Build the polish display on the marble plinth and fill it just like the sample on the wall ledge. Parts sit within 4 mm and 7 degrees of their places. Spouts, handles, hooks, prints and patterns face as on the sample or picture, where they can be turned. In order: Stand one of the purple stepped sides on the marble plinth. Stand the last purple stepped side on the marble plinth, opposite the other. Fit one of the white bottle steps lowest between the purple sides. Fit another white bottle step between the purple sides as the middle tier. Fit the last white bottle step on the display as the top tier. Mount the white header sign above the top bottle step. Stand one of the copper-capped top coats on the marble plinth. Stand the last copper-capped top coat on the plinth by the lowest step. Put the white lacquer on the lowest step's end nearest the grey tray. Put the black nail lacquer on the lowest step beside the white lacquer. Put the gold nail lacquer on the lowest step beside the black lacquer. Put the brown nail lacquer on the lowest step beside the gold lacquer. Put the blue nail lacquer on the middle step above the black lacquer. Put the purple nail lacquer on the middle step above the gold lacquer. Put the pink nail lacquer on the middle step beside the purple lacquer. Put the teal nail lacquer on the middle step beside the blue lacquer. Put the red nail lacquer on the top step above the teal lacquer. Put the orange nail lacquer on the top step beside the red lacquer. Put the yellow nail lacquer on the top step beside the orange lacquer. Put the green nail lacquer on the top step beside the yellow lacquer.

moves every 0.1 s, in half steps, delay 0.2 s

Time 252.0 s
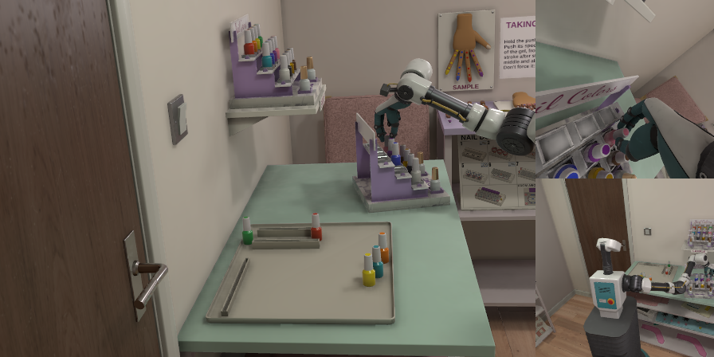C518 R579626731500600501445499583012t515532624i524560625m506559625r490542556l478542551e653611667

hold
Ri500502500m500503500r500500503l501498502
R504496498t500499500i500502500m500503500r500499504l501497503
R504492498t500499500r500497504l500499505
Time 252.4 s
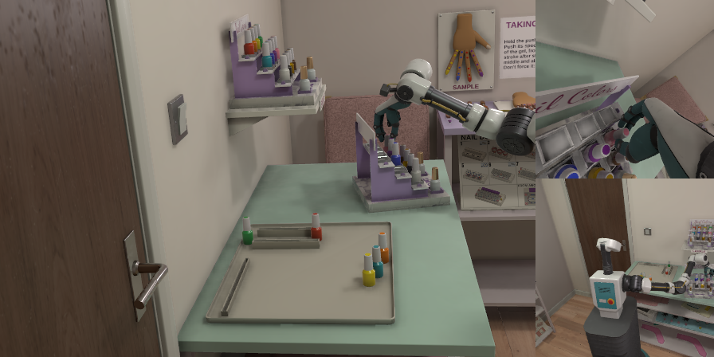C518 R579626731500600501445499583019t515530624i524564625m506563625r490542557l478541552e653611667

R503476496t500499500r500499505l500499503
R502456490501498502500r500500504l500500502
R497436472499494503500r500501503l501500502
R491424453497490504500t500499500r500500502
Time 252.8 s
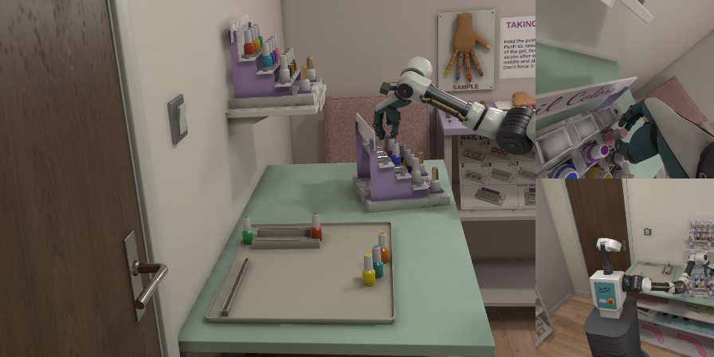C518 R579622731500600501445499583021t515529624i524565625m506565625r490540563l478539556e652609667

R485420429496486505500r500500502l500500502
R480426411496480505500l500500502
R479434400496476505500
R476444395495474507500
